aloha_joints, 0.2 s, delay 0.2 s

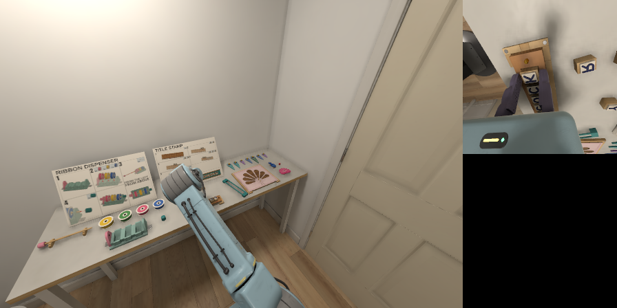R joints -20 60 -33 80 30 65 42, 669 49 35, -1 17 -98, 100 0 -1, 31. Torso joints 516. Camera 20 142 729, 76 -41 -50, -47 -88 0
[-0.341, 1.042, -0.570, 1.400, 0.525, 1.141, 0.736, 0.42, 0.516]

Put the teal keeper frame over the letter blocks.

[-0.342, 1.024, -0.579, 1.397, 0.508, 1.162, 0.746, 0.57, 0.517]
